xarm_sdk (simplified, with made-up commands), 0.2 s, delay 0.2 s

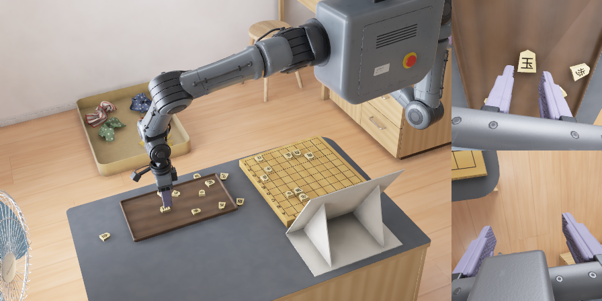R 377 -168 194, 25 21 -95, 97 -3 25, 94. L 273 584 51, 0 -1 -100, 98 -21 0, 36. Base. Camera -1150 994 1305, 74 -33 -59, -45 -89 -7
right.set_servo_cartesian([376.8, -168.0, 193.8, 165.2, -11.9, 91.3])
right.set_gripper_position(850)
left.set_servo_cartesian([273.4, 583.9, 50.9, 179.8, 0.4, 77.7])
left.set_gripper_position(327)
base.move(0.0, 0.0, 0.0)

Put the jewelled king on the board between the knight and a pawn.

right.set_servo_cartesian([376.2, -168.1, 193.6, 165.2, -12.0, 91.3])
left.set_servo_cartesian([275.3, 588.4, 46.9, 179.7, -0.1, 78.3])
